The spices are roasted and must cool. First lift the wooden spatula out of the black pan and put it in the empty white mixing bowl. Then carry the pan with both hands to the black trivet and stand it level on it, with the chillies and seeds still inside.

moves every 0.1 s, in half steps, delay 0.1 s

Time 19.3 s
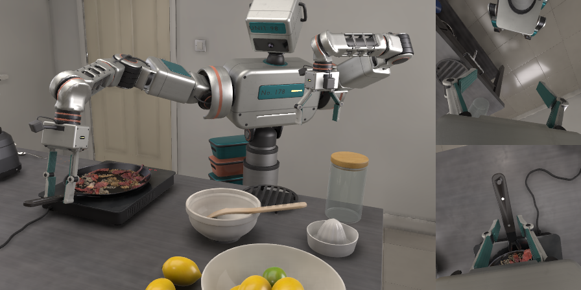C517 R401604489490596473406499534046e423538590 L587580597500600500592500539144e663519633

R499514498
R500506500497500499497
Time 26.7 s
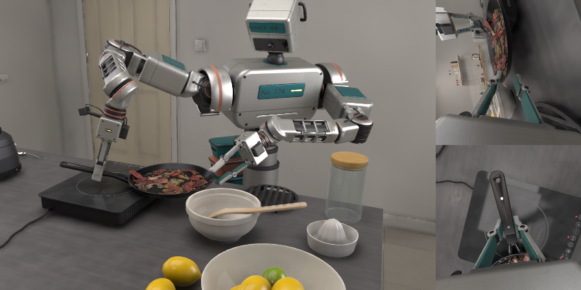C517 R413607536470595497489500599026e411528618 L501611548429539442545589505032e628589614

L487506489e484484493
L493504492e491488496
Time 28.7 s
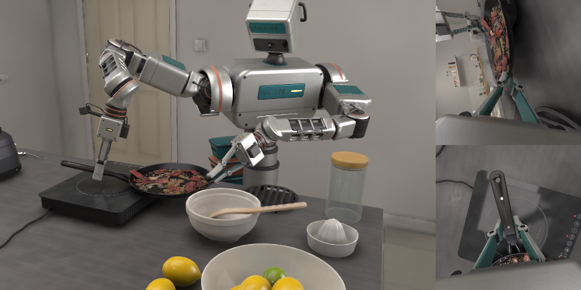C517 R413606536471596497489499599026e411528618 L499612547430542443548588505008e624584613

R498448501 L503444501
R497450499 L502448499
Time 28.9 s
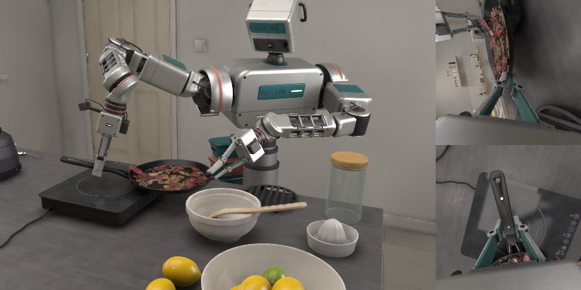C517 R413602536471596497489500599026e412527619 L499608547430542442548588505008e625582612

R499454498 L502450499
R498462501 L503458501
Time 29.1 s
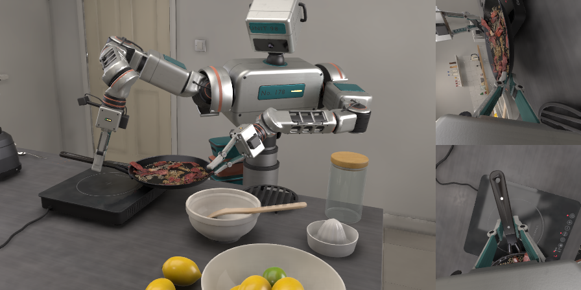C517 R413598536471596497489500599026e412526619 L499604547430542442548588505008e625579612

R498472501 L503466501
R498484501
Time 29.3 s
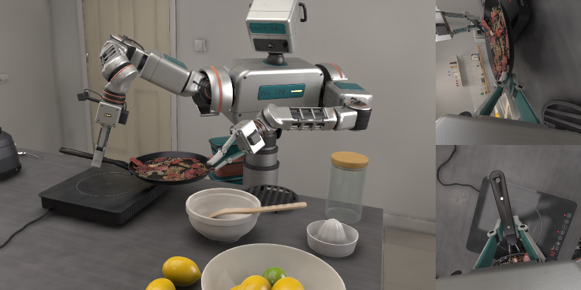C517 R413595536471596497489500599026e413524620 L499601547430542442548588505008e625577611

hold
L503492501
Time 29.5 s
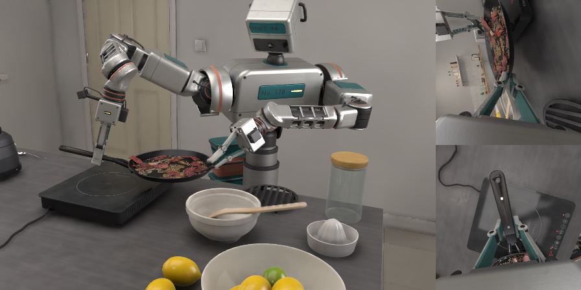C517 R413594536472596497489500599026e413523620 L499600547430542442548588505008e625576611

hold
hold
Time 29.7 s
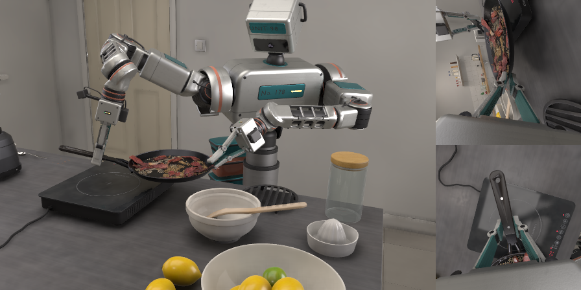C517 R413594536472596497489500599026e413523620 L499600547430542442548588505008e625576611

hold
R508496498 L512494500
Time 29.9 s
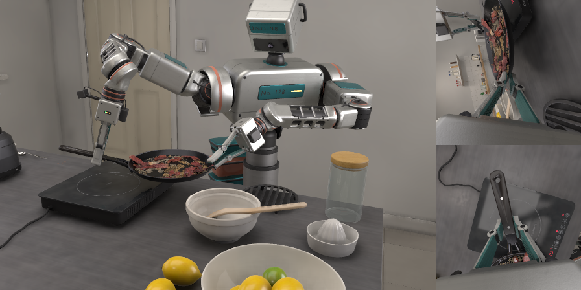C517 R413594536472596497489500599026e413523620 L499600547430542442548588505008e625576611

R520496498 L524492502498498505500
R542496497498498501500 L546490504
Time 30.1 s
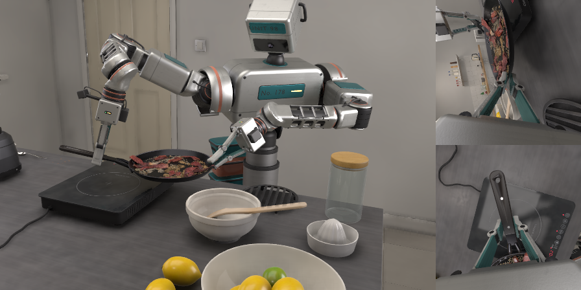C517 R414594536472596497488500599026e413523620 L499600547430542442548588505008e625576611

R562494495 L566488504498496505500
R584496494500498500500 L585488505498496505500
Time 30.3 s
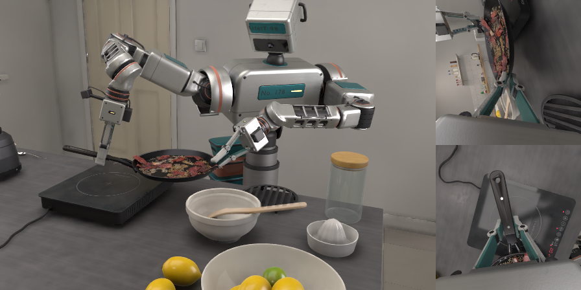C517 R417594535472596497488500599026e414523619 L503600547430542442548588505008e628576611

R599496493500496500500 L601490505498494505500
R608496492 L610490505
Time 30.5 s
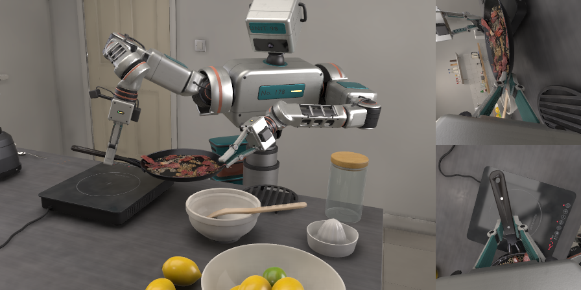C517 R424594535472596497487500599026e415523617 L509599547431542441548587506008e633575612

R611498493500496500500 L614492507498494505500
R612498492500496500500 L614492507498494505500
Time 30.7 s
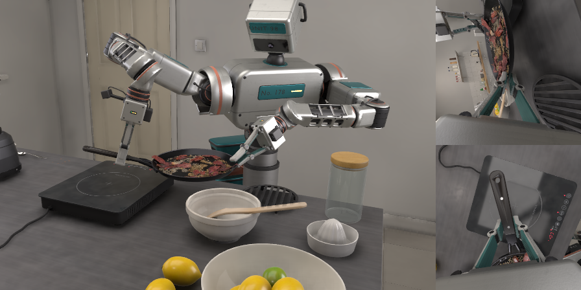C517 R433593534472596496486500599026e416522614 L518599548432542440548587506008e641575613

R611498490500494500500 L614494507498494505500
R612498492e536490445 L614494507498494505500
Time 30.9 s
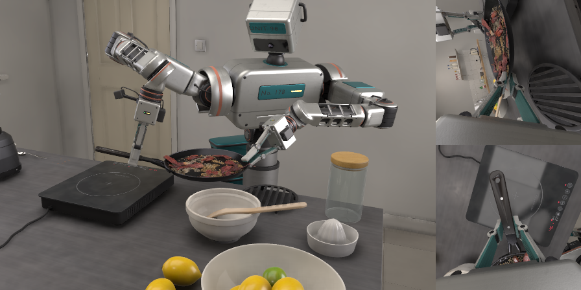C517 R442593534472596496485499599026e418521610 L527599548432542439548587507008e649575615

R612498492498494501500 L614494507498494505500
R612498492 L615494509498494505500
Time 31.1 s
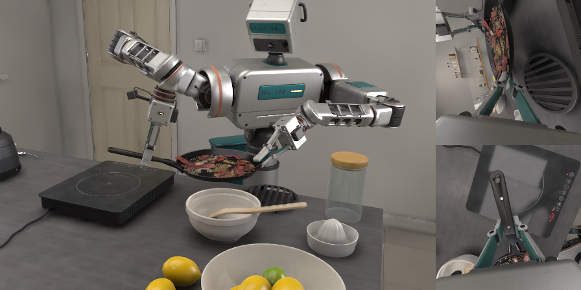C517 R451593533472596496483499599026e422520606 L536599549433542439548588508008e657575618

R614498491498494501500 L614494507498492505500
R614500491500494500500 L615494509
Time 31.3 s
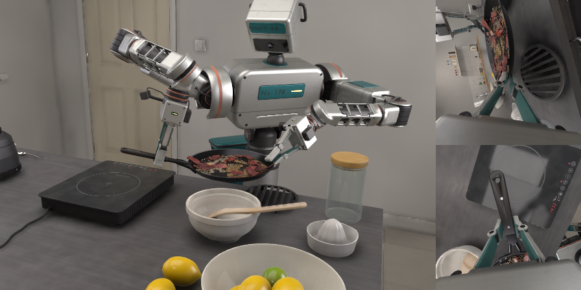C517 R461593532472596495482499598026e425519601 L545599549434542438548588508008e665575621

R614500491500494500500 L614496507498494505500e589502560
R611502493499494498500 L611496506498494505500e584500563
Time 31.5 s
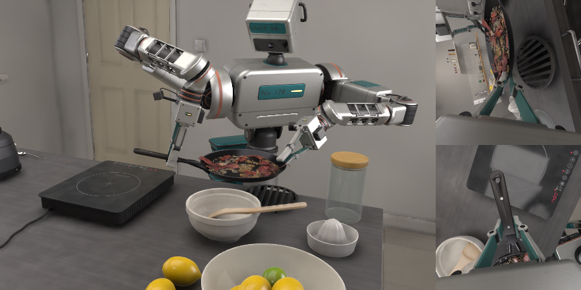C517 R470593531472596495481499598026e430516597 L554599549435542437547588509008e672575625

R604506492 L605500508498494505500e576502563
R590514493497496499500 L591510506498494505500e564512556
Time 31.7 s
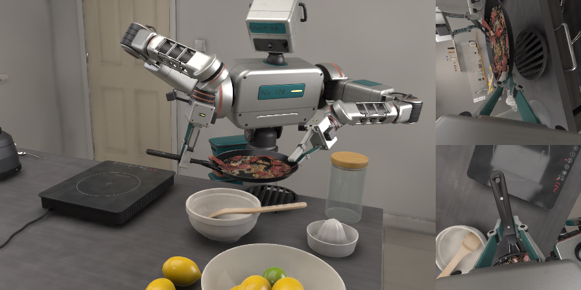C517 R479594531472596495479499598026e436514592 L563599550436542436547588510008e678574630

R572524494498496501500 L574520505e548522549
R548534496 L550532504e532532537
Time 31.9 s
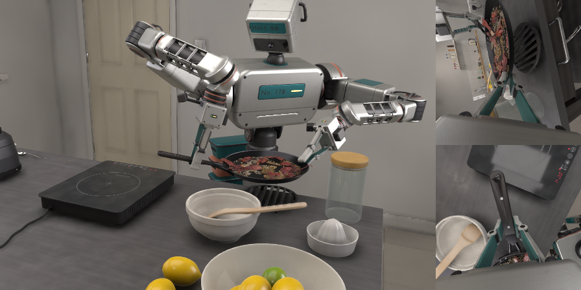C517 R486595530472596494478499598026e441513588 L570600550436542435547588510008e684573634

R526538497 L529534502e518536524
R511536499 L514530504e509536516
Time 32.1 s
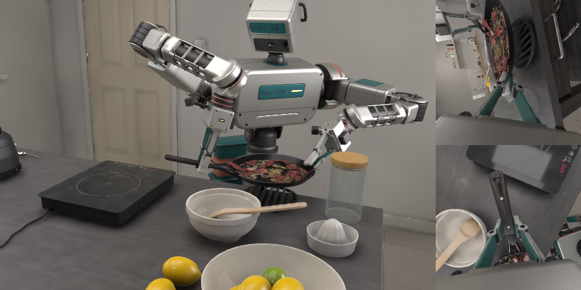C517 R490598530472596494478499597026e444513586 L574603550437542435547588511008e687575637

R502528499 L507522501497498504500e504532511
R500516500 L504512500e502524508
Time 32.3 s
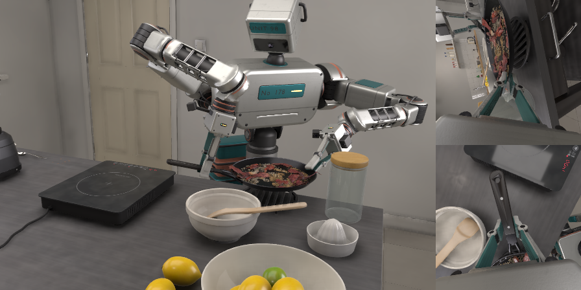C517 R491601530472596494477499597026e445514584 L575606551437542435547588511008e688577638

L503504501e501518506
R498502501500500500500 Le501514506
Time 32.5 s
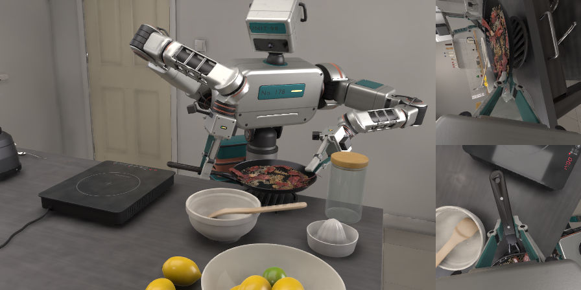C517 R491602530472596494477500597026e445515583 L575607551437542434547588511008e688578638

hold
hold
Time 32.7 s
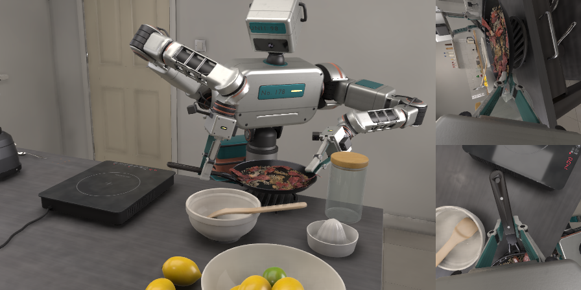C517 R491602530472596494477500597026e445515583 L575607551437542434547587511008e688578638

hold
R498504501 L503500501
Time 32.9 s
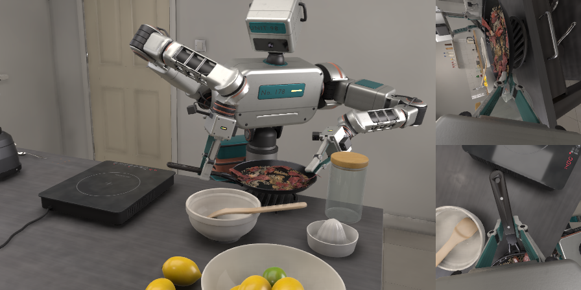C517 R491602530472596494477500597026e445515583 L575607551437542434547587511008e688578638

R498510501 L503508501
R498522501 L503520501
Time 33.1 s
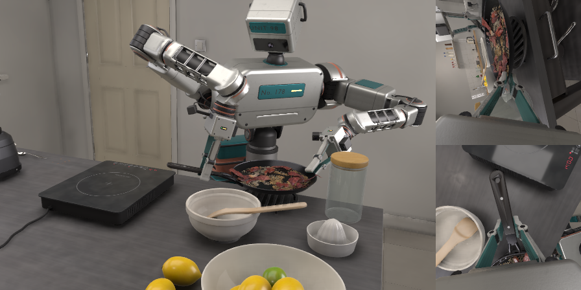C517 R491603530472596494477500597026e445515583 L575608551437542434547587511008e688578639

R498532501 L502530499
R498540501 L502538499
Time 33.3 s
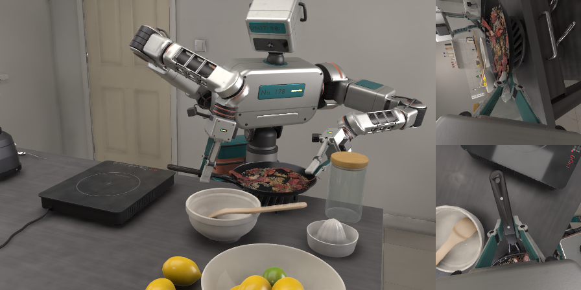C517 R491605530472596494477500597026e445516583 L575610551437542434547587511008e687580639

R497544499 L502540499
R497542502 L501536502
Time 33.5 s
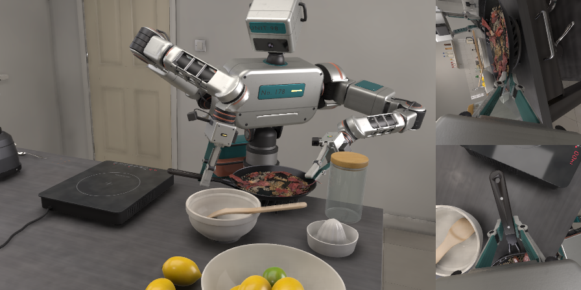C517 R491608530472596494477500597026e445517582 L575613551437542434547588511008e687582639

R497536502 L501532502
R497528502 L501524502
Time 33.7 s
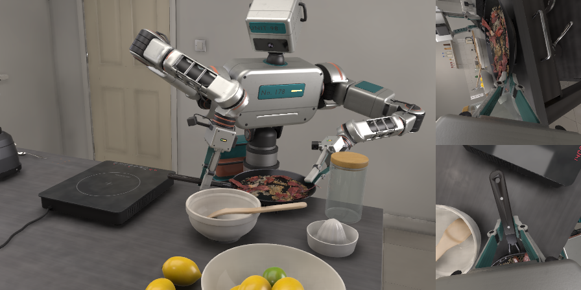C517 R491612530472596494477500597026e446518580 L575617551437542434547587511008e687585639

R497520499 L503516501
R497512499 L503510501
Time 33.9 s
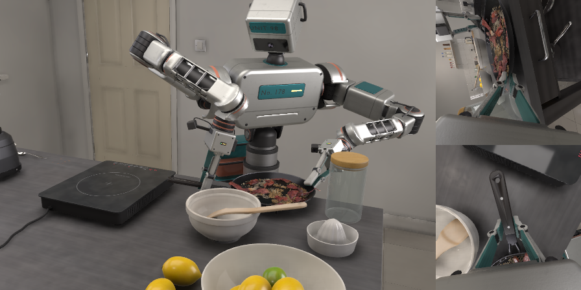C517 R491614530472596494477500597026e445520580 L575619551437542434547587511008e687587640

R498508501 L503506501
hold
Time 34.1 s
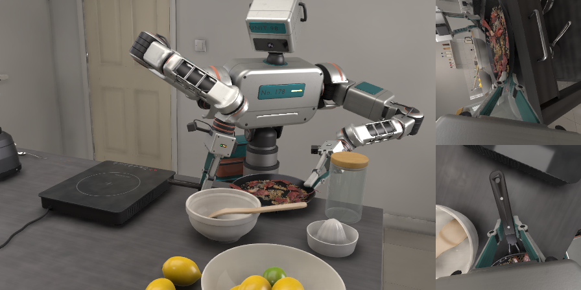C517 R491615530472596494477500597026e446520579 L575620551437542434547587511008e686588640

R497502502500500500500
hold
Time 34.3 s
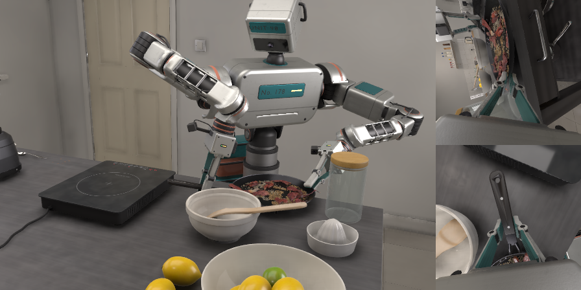C517 R491615530472596494477500597026e446520579 L575620551437542434547588510008e686588640

hold
hold
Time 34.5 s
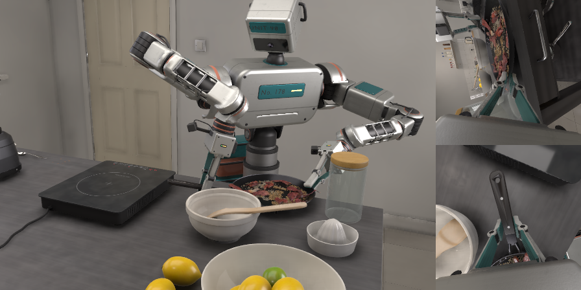C517 R491615530472596494477500597026e446520579 L575620551437542434547588510008e686588640

hold
hold
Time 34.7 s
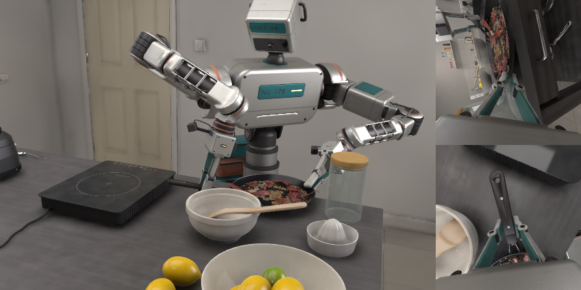C517 R491615530472596494477500597026e446520579 L575620551437542434547588510008e686588640

hold
R500500500 L501498502500500500500
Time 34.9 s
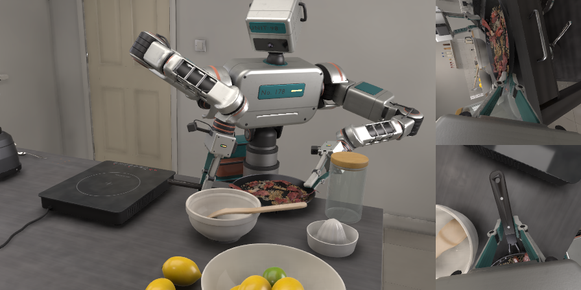C517 R491615530472596494477500597026e446520579 L575620551437542434547588510008e686588640

hold
hold
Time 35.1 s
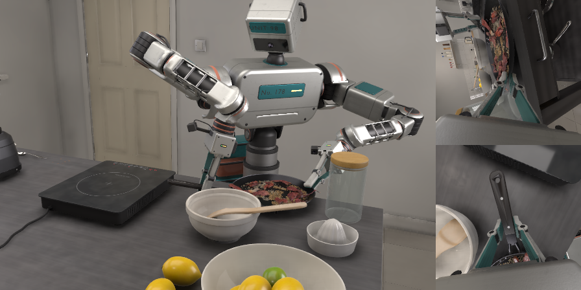C517 R491615530472596494477500597026e446520579 L575620551438542434548587511008e686588640

hold
R500500500500500500524 L500498500498500505516
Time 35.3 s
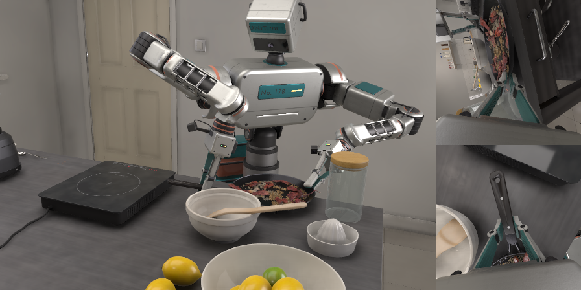C517 R491615530472596494477500597026e446520579 L575620551438543434549587511008e686587640

L500500500
hold
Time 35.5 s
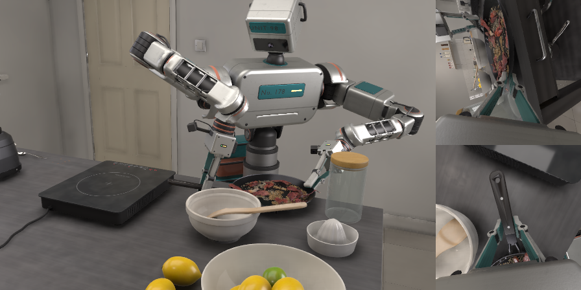C517 R491615530472596494477500597026e446520579 L575620551438543434549587511009e686587640

hold
hold
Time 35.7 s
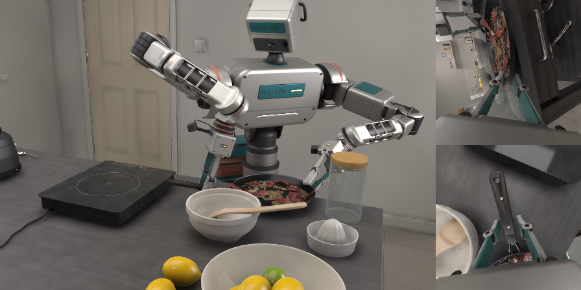C517 R491615530472596494477500597050e446520579 L575620551437542434547587510024e686588640

L500502500500500500500
hold
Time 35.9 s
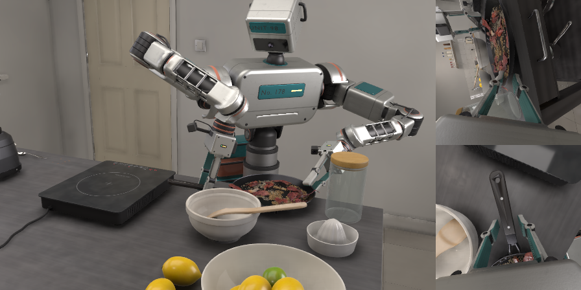C517 R491615530472596494477500597050e446520579 L575620551437541434547588510024e686589641

hold
hold
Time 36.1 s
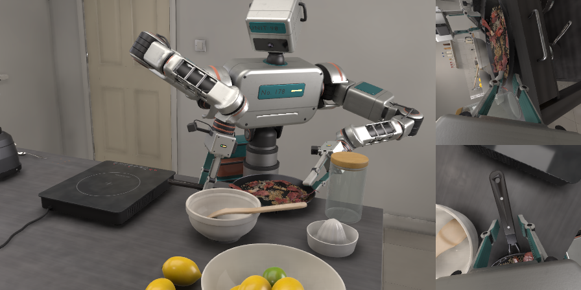C517 R491615530472596494477500597050e446520579 L575620551437541434547588510024e686589641

R500496500 L501498502501500502500
R501492502 L505498504500500504500
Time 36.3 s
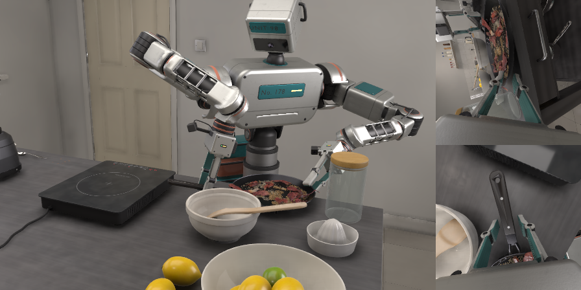C517 R491615530472596494477500597050e446520579 L575620551437542434547588510024e686589640

R502482503 L512494509
R506470503500500500504 L519490517499500503508
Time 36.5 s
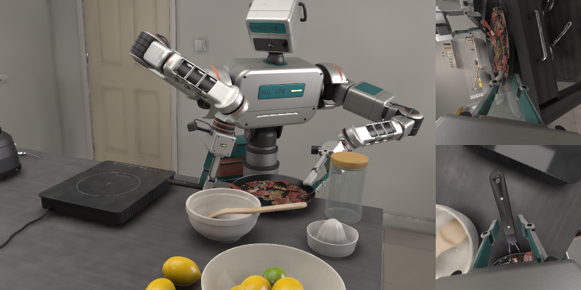C517 R491614530472596494477500597050e446520579 L575620551437541434546588511024e687589641

R511452503 L524478526
R513436502500500500510 L529464532498500501523
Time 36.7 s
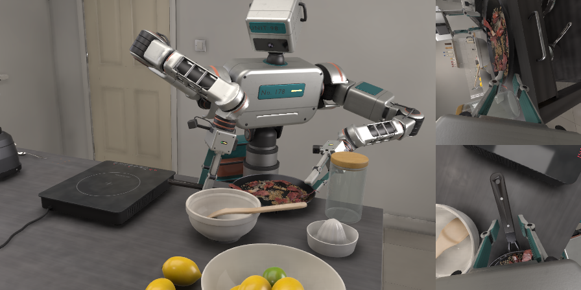C517 R492612530472596494477500597054e446519580 L577619553437540434545588510032e688589642

R515416503 L533446534
R514402504500500500507 L533430534500500500519
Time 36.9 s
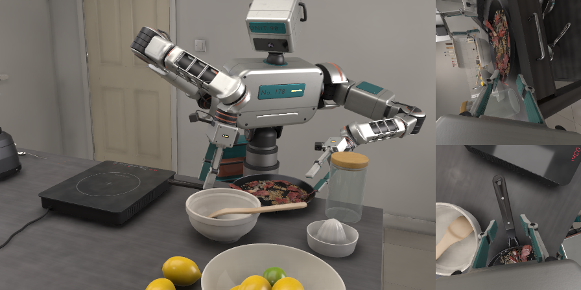C517 R493607530472596494477500597061e446517581 L579616555437540434545589510049e690588645

R514396504 L530422533
R512400505e513458527 L527422531502500499508
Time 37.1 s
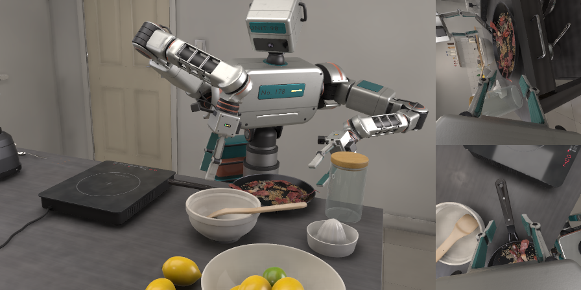C517 R494599530472596493477500597068e447513583 L582610558437540434545589510064e694584647

R509416504 L523432524
R508436502 L516446516
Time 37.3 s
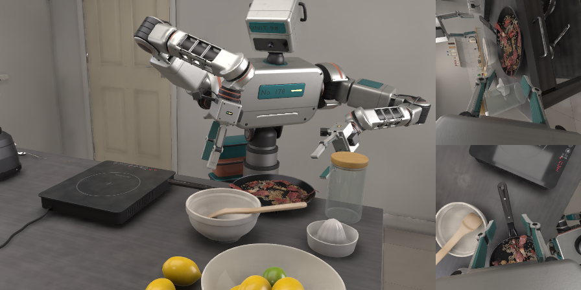C517 R495590531473596493477500597068e448509586 L585604560437540434545589510070e696579649

R504460500 L510466510
R502478499500500500503
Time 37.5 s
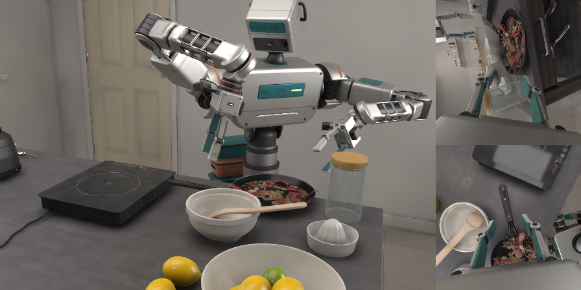C517 R496585531473596493477500597068e449507587 L586600562437540434545588511070e698575651

hold
hold
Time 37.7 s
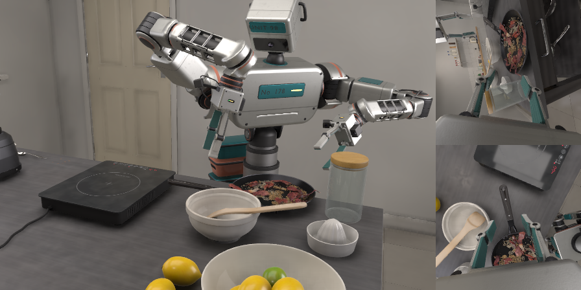C517 R496584531473596493477500597068e450506588 L586599562437540434546588511070e699574651

hold
hold
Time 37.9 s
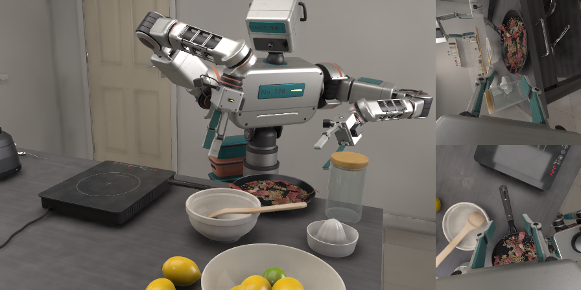C517 R496584531473596493477500597071e450506588 L586599562437540434546588511070e699574651

hold
hold
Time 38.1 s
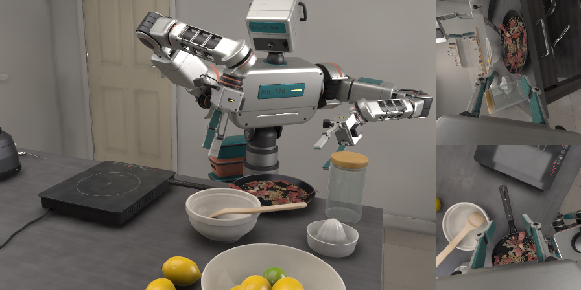C517 R496584531473596493477500597071e450506588 L586599562437540434545588511070e699574651

hold
hold
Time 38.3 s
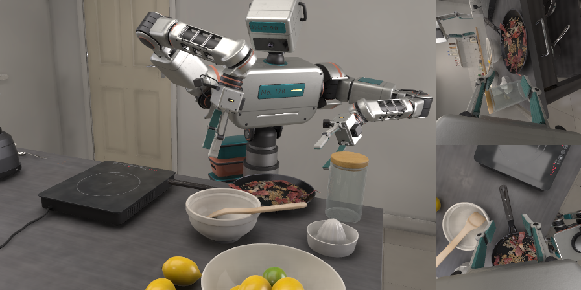C517 R496584531473596493477500597071e450506588 L586598562437540434545588511070e699573651

hold
hold
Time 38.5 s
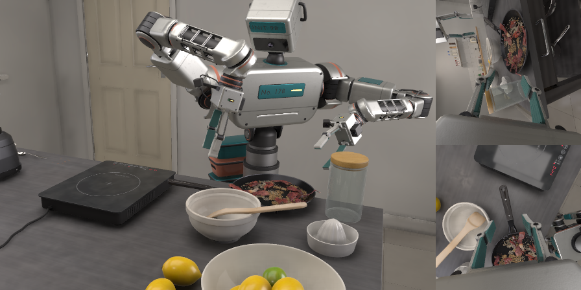C517 R496584531472596493477500597071e450506588 L586599562437540434545588511070e699573651

done
